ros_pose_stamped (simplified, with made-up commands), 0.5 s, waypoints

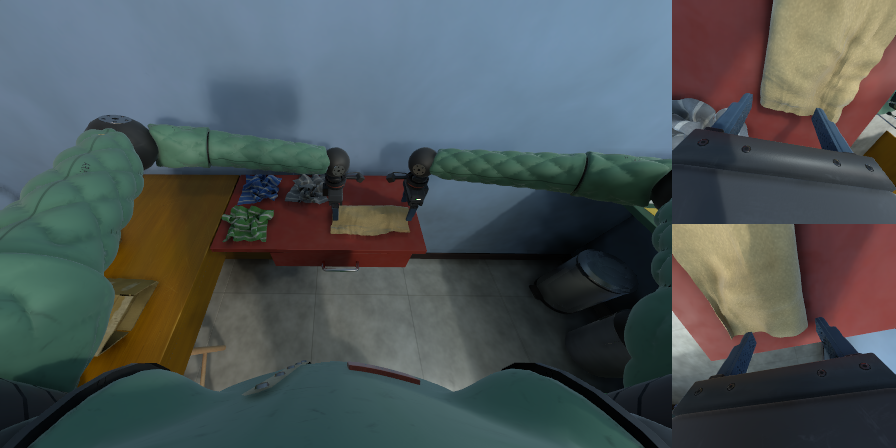R 706 -270 801, 0 -1 -100, 100 -1 0, 84. L 710 -1 799, 0 0 -100, -100 1 0, 84. Base. Head 0 52. Camera 140 -3 1434, 61 0 -79, 0 -100 0
right_pose: {position: {x: 0.7056, y: -0.2697, z: 0.8012}, orientation: {x: 0.710, y: 0.704, z: -0.003, w: 0.001}}
right_gripper: {position: 0.0838}
left_pose: {position: {x: 0.7099, y: -0.0013, z: 0.7989}, orientation: {x: -0.703, y: 0.711, z: 0.001, w: 0.000}}
left_gripper: {position: 0.0838}
base: {forward: 0.0000, left: 0.0000, turn_left: 0.000}
head: {pan: -0.001, tilt: 0.900}

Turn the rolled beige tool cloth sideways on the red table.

right_pose: {position: {x: 0.7057, y: -0.2696, z: 0.7753}, orientation: {x: 0.710, y: 0.704, z: -0.002, w: 0.000}}
left_pose: {position: {x: 0.7098, y: -0.0020, z: 0.7738}, orientation: {x: -0.703, y: 0.711, z: 0.001, w: 0.000}}
head: {pan: 0.001, tilt: 0.899}
